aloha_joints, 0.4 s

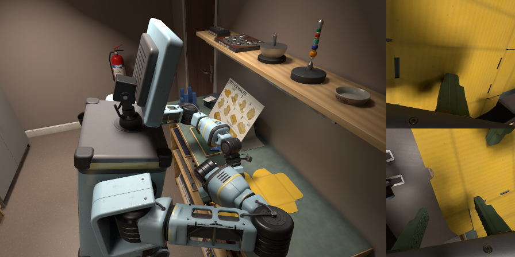R joints 103 28 -104 134 64 -86 21, 330 -85 59, 27 -1 -96, 96 -3 27, 70. L joints 87 27 -90 98 85 -57 65, 445 -4 17, -1 -50 -87, -3 -87 50, 0. Torso joints 488. Base. Camera 79 -664 848, 21 81 -55, 96 -27 -3
[1.511, 0.477, -1.563, 1.709, 1.477, -0.992, 1.139, 0.00, 1.794, 0.484, -1.808, 2.342, 1.113, -1.508, 0.370, 0.64, 0.488, 0.000, 0.000, 0.000]

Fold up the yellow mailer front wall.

[1.495, 0.469, -1.570, 1.694, 1.467, -0.981, 1.130, 0.00, 1.731, 0.449, -1.944, 2.317, 0.814, -1.497, 0.415, 0.64, 0.487, 0.000, 0.000, 0.000]
